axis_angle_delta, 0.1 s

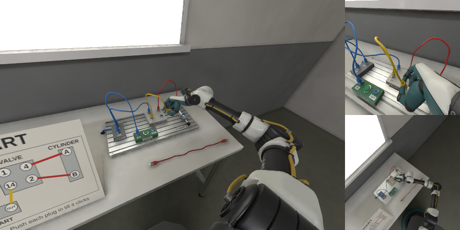R 522 -417 114, 14 53 -83, 99 -15 7, 2, tips 17 35 105, 19 59 108, 6 45 63, -10 43 56, -22 42 51. Base. Head -41 36. Camera 111 -63 565, 55 -53 -65, -65 -76 7

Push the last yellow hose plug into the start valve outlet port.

position: -0.1 4.5 0.0; rotation: 1.00 0.06 0.05 9.1; gripper: 0.0; thumb: 0.3 1.2 -0.5; index: 0.2 -1.4 -0.8; middle: 0.0 0.1 -0.2; ring: 0.0 0.1 -0.1; little: 0.0 0.0 0.0
base: 0.0 0.0 0.0
